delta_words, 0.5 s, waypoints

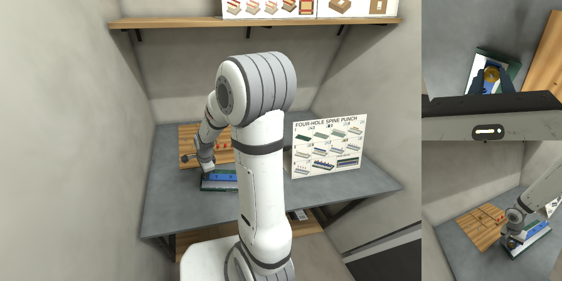R -25 616 436, 0 100 0, -39 0 92, 29. Base. Camera 692, 0 67 74, 100 0 0

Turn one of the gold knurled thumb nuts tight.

R up 1 cw 25 close 10 B500500500
